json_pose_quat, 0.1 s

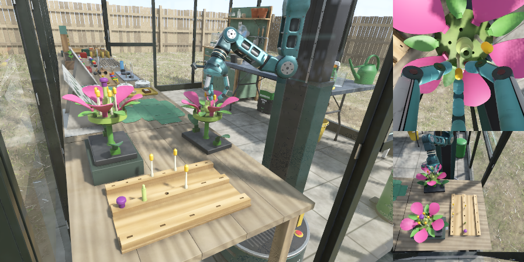R 324 -120 228, -2 0 -100, -97 -23 2, 28, tips 0 -22 152, 19 11 152, -19 11 153. Base. Camera 951 647 509, -53 -74 -41, -83 56 4
{"arm": {"position": [0.324, -0.120, 0.228], "rotation": [0.008, 0.783, -0.621, -0.008], "gripper": 0.028, "thumb": [0.000, -0.022, 0.152], "index": [0.019, 0.011, 0.152], "middle": [-0.019, 0.011, 0.153]}, "base": [0.000, 0.000, 0.000]}

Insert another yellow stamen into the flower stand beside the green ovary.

{"arm": {"position": [0.324, -0.120, 0.231], "index": [0.020, 0.011, 0.152]}}
